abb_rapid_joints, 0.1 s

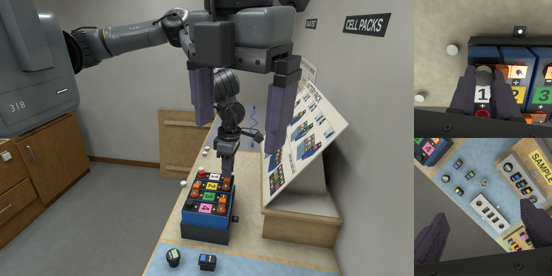R joints 134 12 -139 62 -78 56 -110, 603 -217 452, 2 6 -100, 85 -53 -2, 94. L joints 104 15 -130 81 -56 20 -33, 557 142 131, -1 1 -100, -17 -99 0, 22. Torso joints 773. Base. Camera 621 -468 563, -19 87 -45, 98 20 -2
T_ROB_R: MoveAbsJ [133.6,12.2,-138.9,61.7,-77.5,55.9,-110.3], vmax, fine, tool0;
T_ROB_R: g_MoveTo 94.0;
T_ROB_L: MoveAbsJ [104.5,15.1,-130.3,80.7,-56.4,19.8,-33.4], vmax, fine, tool0;
T_ROB_L: g_MoveTo 22.5;
Set_torso [772.6];
Set_base [0.0,0.0,0.0];

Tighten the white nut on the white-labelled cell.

T_ROB_R: MoveAbsJ [133.6,12.2,-138.9,61.7,-77.5,55.8,-110.2], vmax, fine, tool0;
T_ROB_L: MoveAbsJ [104.8,15.2,-131.0,81.3,-54.9,19.1,-62.5], vmax, fine, tool0;
T_ROB_L: g_MoveTo 15.6;
Set_torso [773.6];
Set_base [0.1,0.2,0.0];
